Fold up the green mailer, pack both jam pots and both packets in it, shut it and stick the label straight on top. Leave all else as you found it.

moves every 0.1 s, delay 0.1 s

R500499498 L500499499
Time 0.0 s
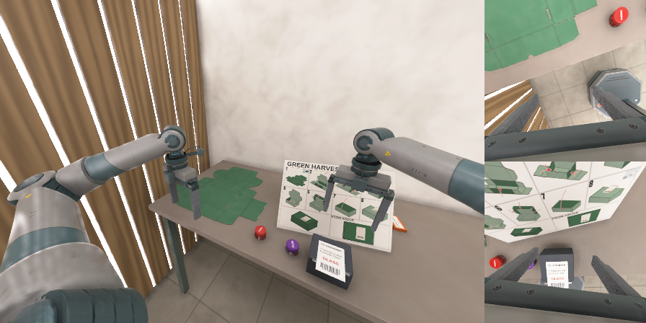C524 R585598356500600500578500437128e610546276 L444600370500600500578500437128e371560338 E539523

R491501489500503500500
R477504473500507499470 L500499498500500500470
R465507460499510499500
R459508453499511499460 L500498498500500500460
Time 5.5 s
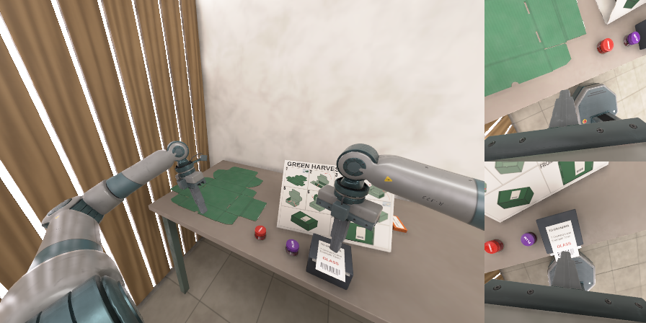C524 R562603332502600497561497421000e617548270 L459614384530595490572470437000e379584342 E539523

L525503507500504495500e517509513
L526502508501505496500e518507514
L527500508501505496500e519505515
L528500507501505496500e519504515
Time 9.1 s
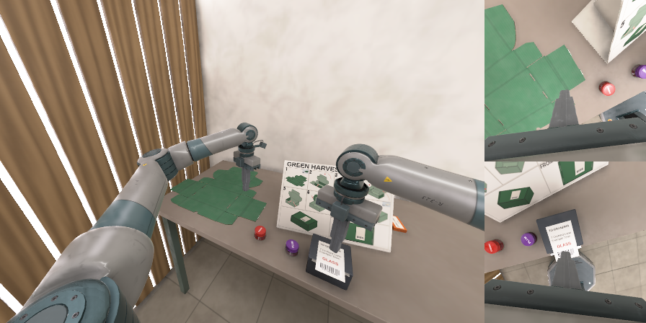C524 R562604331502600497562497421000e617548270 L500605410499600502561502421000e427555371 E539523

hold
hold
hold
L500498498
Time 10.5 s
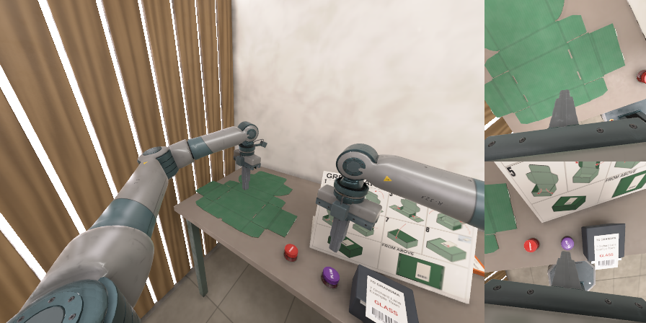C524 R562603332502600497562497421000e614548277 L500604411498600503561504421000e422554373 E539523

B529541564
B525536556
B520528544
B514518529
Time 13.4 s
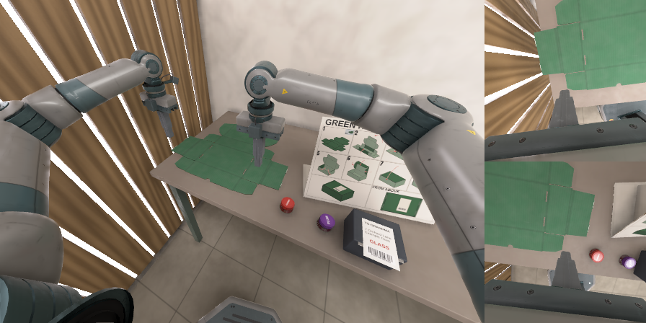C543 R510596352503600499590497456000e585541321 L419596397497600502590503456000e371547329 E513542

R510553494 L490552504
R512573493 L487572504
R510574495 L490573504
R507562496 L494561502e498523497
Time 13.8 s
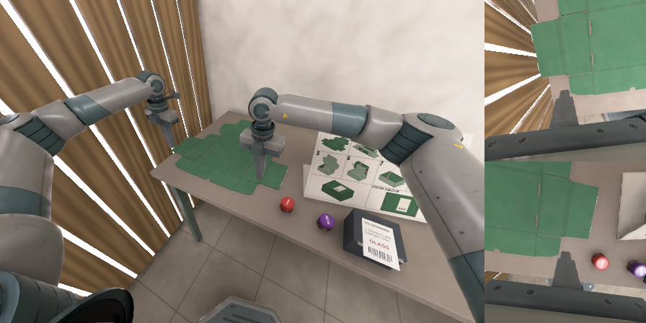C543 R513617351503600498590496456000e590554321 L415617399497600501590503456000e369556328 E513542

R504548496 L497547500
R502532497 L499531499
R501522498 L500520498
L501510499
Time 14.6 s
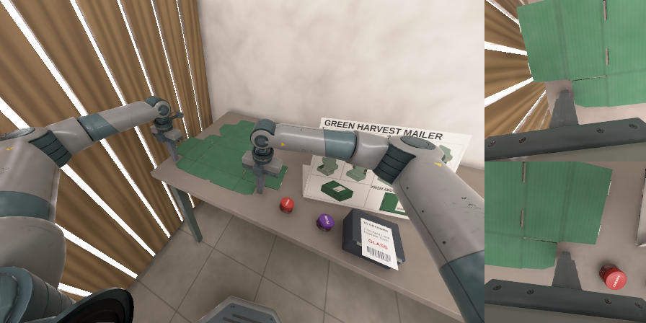C542 R513632351503600499590497456000e590563321 L414632400497600502590504456000e369562328 E513542

R493499502 L509499494
R492499502 L510499494
R494499500 L507499494
R496499497 L504499493
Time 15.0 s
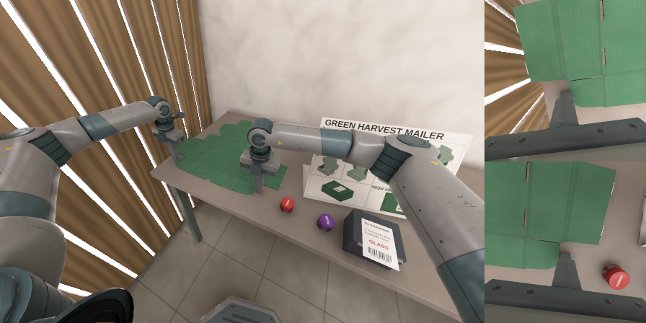C543 R511631351503600498590496456000e588562321 L416631398496600502590504456000e369561328 E513542

R495499491 L499499488
R493499484 L495499483
R489499477 L491499477
R487499474 L489499473
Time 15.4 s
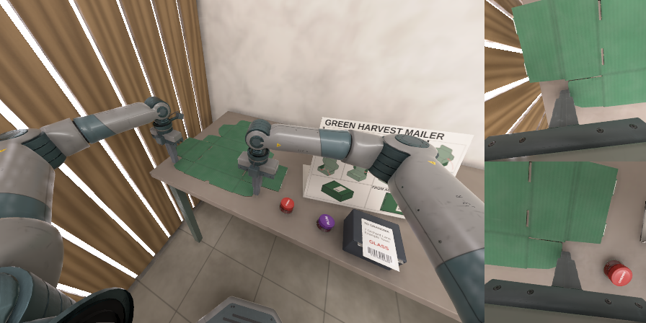C543 R509631347503600499590496456000e588563321 L415631393497600502590504456000e365561324 E513542

R487499474 L489499473
R489500477 L490499476
R492500483 L494499482
R495500488 L496499488
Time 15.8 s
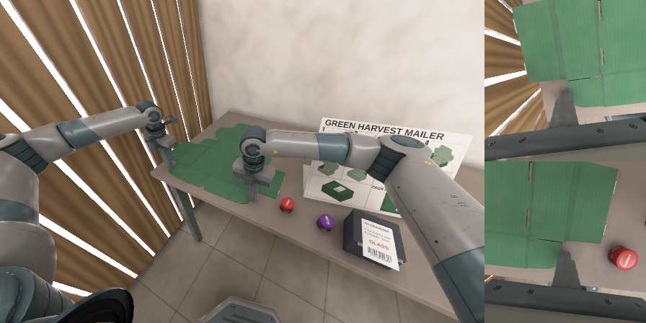C543 R506631340504600499590496456000e586563322 L411631386497600502590504456000e359561318 E513542

R500500491 L496499494
R504500493 L494499498
R505499495 L494499500
hold
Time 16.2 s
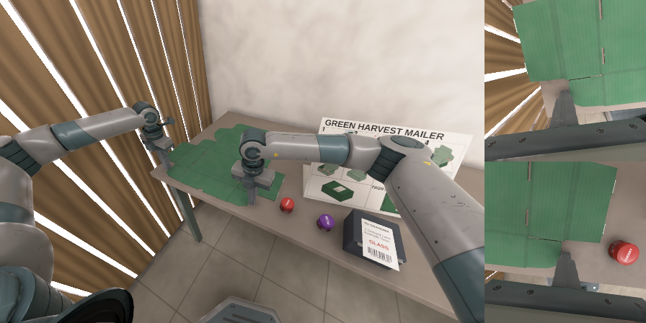C543 R506632337503600499590497456000e587563321 L409631385497600502590503456000e358561317 E513542

hold
hold
R503500501 L502500500500499500500
R504501502 L504500500
R501501504 L507500499
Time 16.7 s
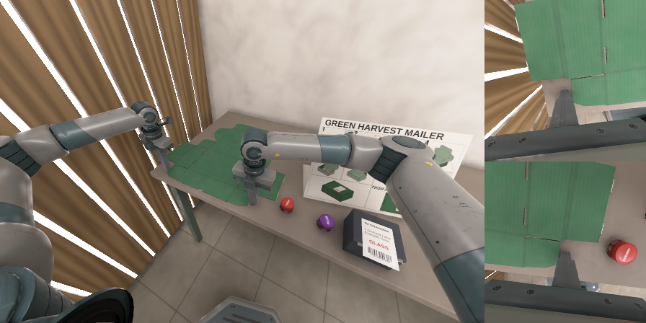C543 R506632337503600499590497456000e588563321 L409632385497600501590503456000e358561317 E513542

R498501504 L509500498
R496501504 L508500497
R496500503 L506500497
R497497502 L504497498
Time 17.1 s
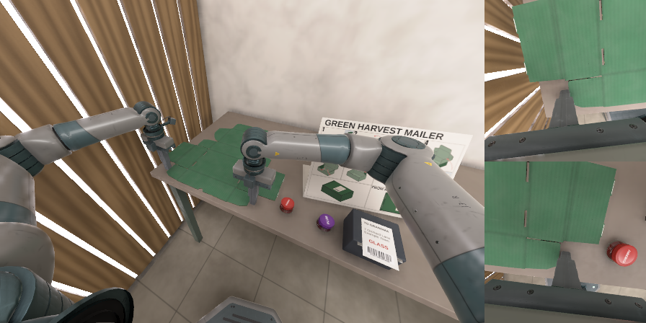C542 R506632339503600498590496456000e586563322 L411632385497600502590504457000e359561318 E513542

R498492501 L503492498
R498486501 L504485498
R496480501 L506479497e501491502
R493476502 L508475496
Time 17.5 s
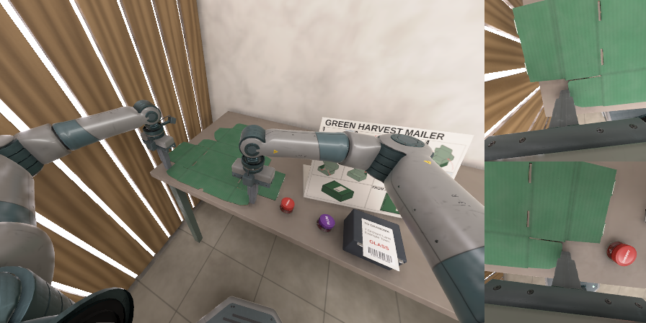C543 R506629339504600498590496456000e586561322 L411629384496600502590504457000e359560318 E513542

R491474504 L510475494
R490477504501499501500 L512478494
R491484503 L510484495
R499497500 L502497499
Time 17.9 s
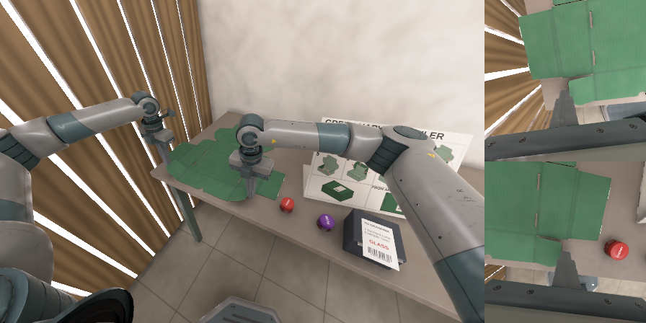C543 R503621340504600498590496456000e583556323 L414621383496600502590504457000e359557319 E513542

R508510496 L494510503
R513524493 L489523505
R513530493 L489529505
R509523494 L492523503
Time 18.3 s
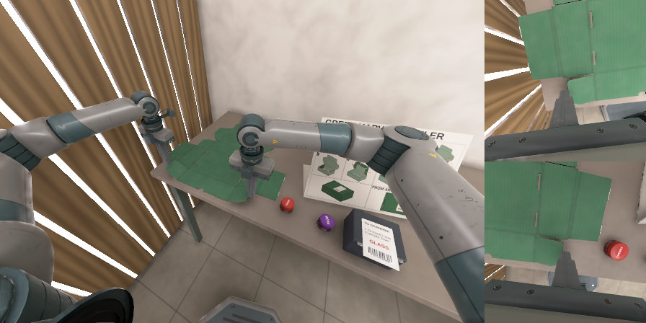C543 R505625339503600499590496457000e587560322 L412625384497600501590503457000e359559318 E513542

R505512497
L499502499
hold
hold
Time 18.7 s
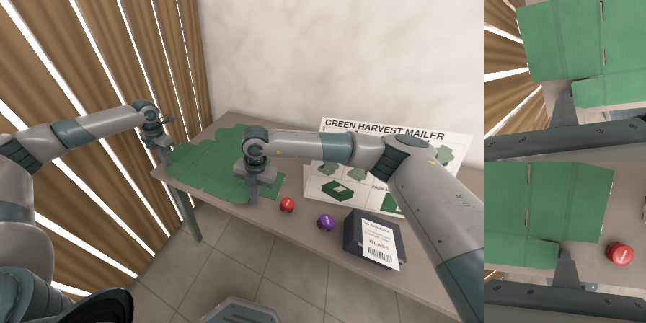C543 R507630338503600499590497457000e588562321 L410630385497600501590503457000e359560318 E513542

R499501500 L503500498
R497502501 L505502497
R495502501 L506502496
R495500501 L505500497
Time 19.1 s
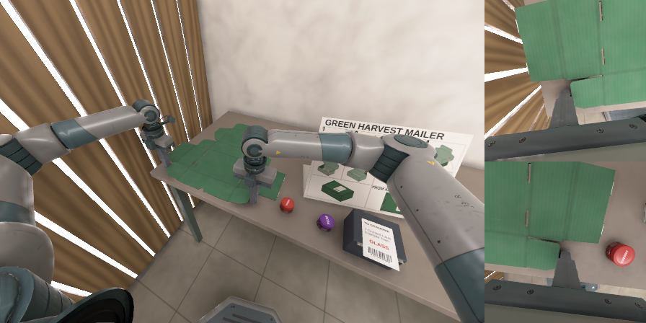C543 R506631339503600499590497457000e587563322 L411631384497600501590503457000e359561318 E513542

R496495501 L505494497
R496488502 L506488497
R493481503 L509481495
R489476505 L513476493
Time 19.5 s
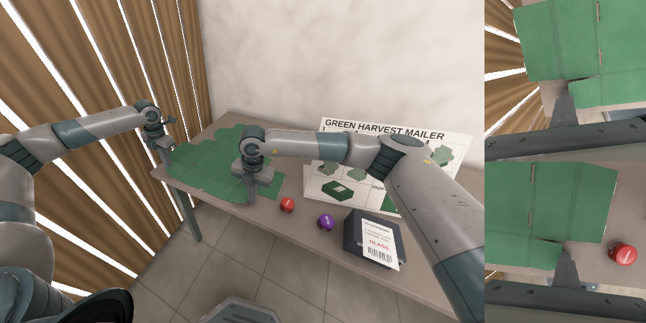C543 R505629339504600498590496457000e585561322 L412629384497600502590504457000e359560318 E513542

R483474508 L519473490
R477473510 L525473488e507489509
R470475514 L531476485
R465479516 L536480482
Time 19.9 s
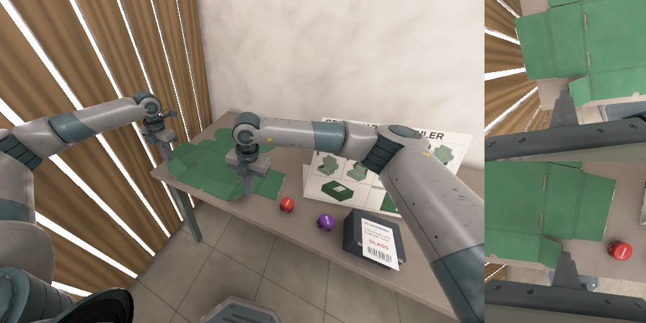C542 R499619342503600498590496457000e578555325 L418619381497600502590504457000e361556320 E513542

R463486517502500504500 L538486481498500496500
R463493517505500509500 L538492481496500491500
R465502515507500512500 L536501482494500488500
R468511514507500513500 L534510483493500487500
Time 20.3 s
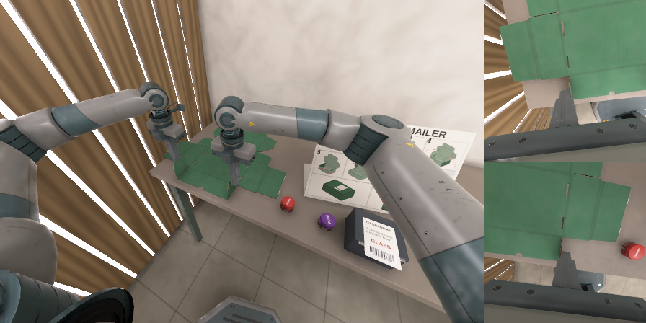C543 R486614348498600501590502457000e569554326 L431614375503600499590497457000e363555323 E513542

R472519513506500513500 L530518485494500487500
R477524511506500513500 L525524487494500488500
R483524508506500511500 L518524490495500489500
R489522505505500509500 L512522493496500491500
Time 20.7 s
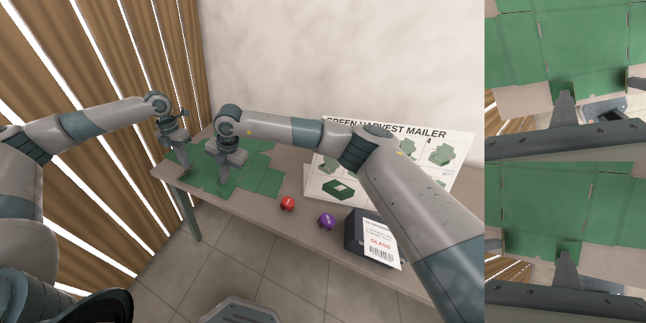C543 R476621353483598508589519458000e570562325 L441621370517598491588481457000e363560322 E513542

R494518502503500506500 L508517495497500494500
R497512501502500504500 L505512497
R498499500500500501500 L503499498500500500500
R500487499499500497500 L501487499502500503500
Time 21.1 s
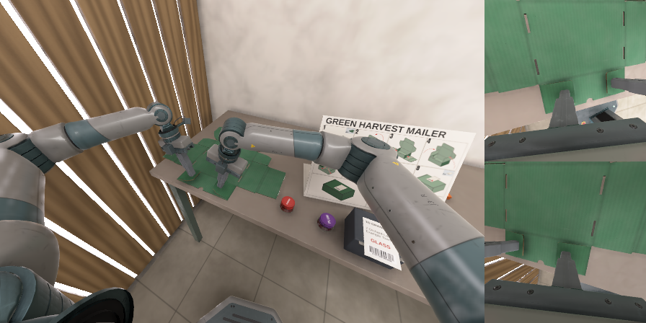C543 R474627354476596512587527458000e572567324 L443627369524596488587473458000e363562322 E513542

R504473497497500493500 L496473501504500507500e504486505
R511463493495500490500 L490463504505500510500e507480508
R521456489494500488500 L480456509506500512500
R531456488494500487500 L474456515506500513500
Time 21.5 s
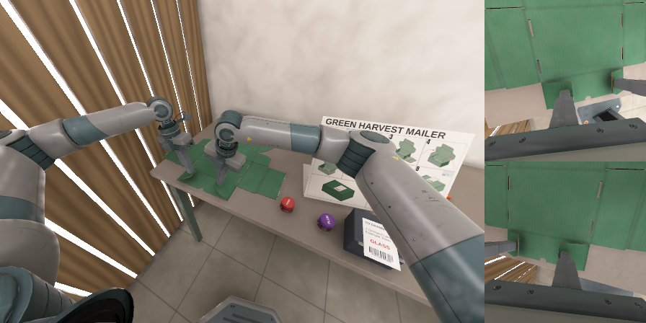C543 R476619353484598508589518457000e568558326 L441619370516598492589482457000e364558323 E513542

R540464502495500488500 L479464532505500512500
R546475520495500490500 L490475548504500510500
R551488534496501493500 L498488560503500507500
R553497540497501495500 L501497564503500505500
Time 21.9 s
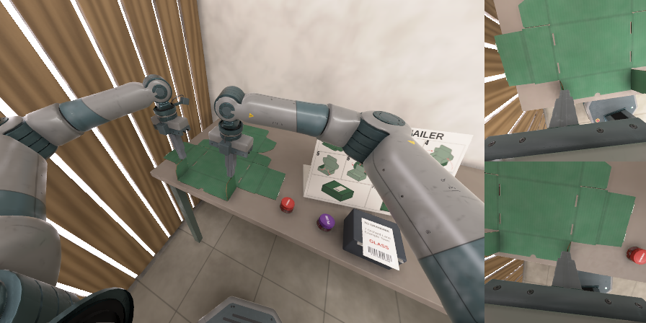C542 R490608356498600501590503457000e572549326 L435608383503600498590496457000e371553330 E513542

R553504539 L499505564502500504500
R552509536500500498500 L498510563
R553513535 L497514563502500502500
R553516535500500498500 L497516563e548500527
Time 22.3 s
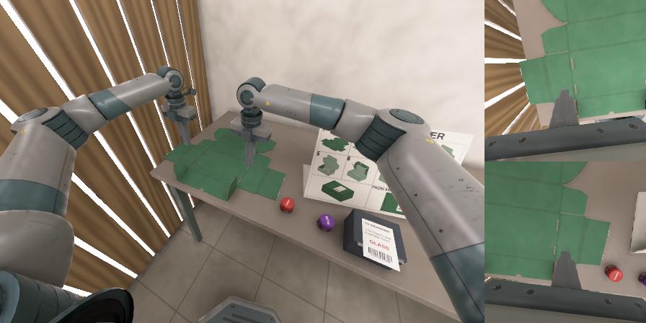C543 R508609369501600499590499456000e580550324 L434609405499600499590500457000e385554339 E513542

R551518534 L497519561502500502500e553500526
R547520532500500498500 L498520558e560501524
R540525528 L499526549503500502500
R533531525 L501531541
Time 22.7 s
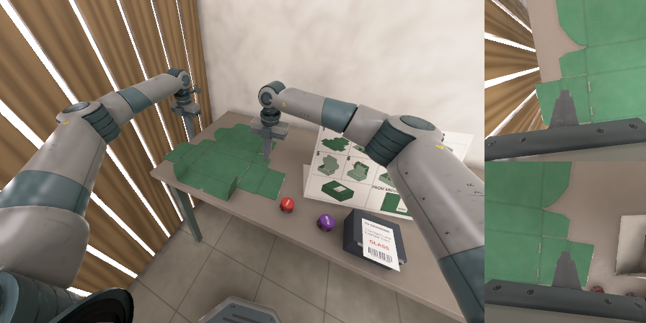C543 R525616382502600498590497456000e584553322 L433616426498600499590501457000e404553348 E513542

R523533518 L501534529
R513530513 L502532518
R506522506 L502524508
R502511502 L501513502
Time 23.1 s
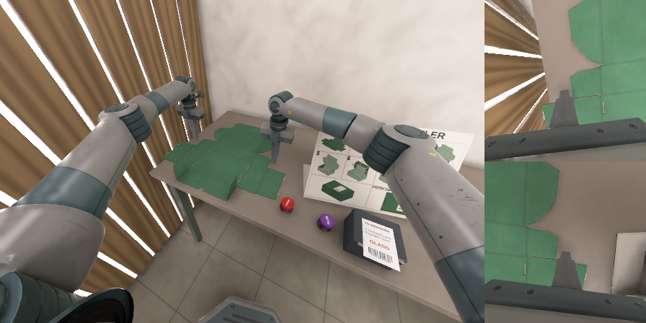C543 R532627388503600498590497456000e583559322 L433627436497600501590503457000e417558351 E513542

hold
hold
hold
R499503499 L502503497
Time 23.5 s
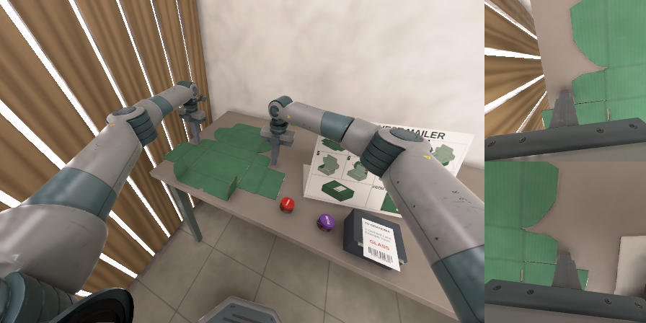C543 R532629389503600499590497456000e583559322 L433629437497600502590503457000e418559351 E513542

R498506500 L504505496
R495506501 L506505495
R494502502 L508502495
R493500502 L508500495
